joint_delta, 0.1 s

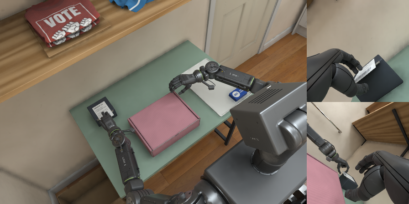R joints 37 41 -41 82 -49 51 98, 558 -115 974, 20 68 -71, 20 68 71, 48, tips 13 9 105, 17 70 105, 4 70 105, -11 70 103, -23 72 92. L joints 29 22 -30 68 -44 -17 78, 709 228 881, 71 -1 -71, -71 1 -71, 30, tips 12 -18 104, 20 -60 105, 6 -61 105, -8 -34 55, -18 -33 50. Torso joints 763. Base. Camera 26 291 1875, 51 -26 -82, -58 -81 -11

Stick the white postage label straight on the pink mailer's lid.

Rt500501500i500500500m500500500r500500500l500500500 L509486510475483513504501t501500500i500500500m500500500r500500501l500500501 B500500500
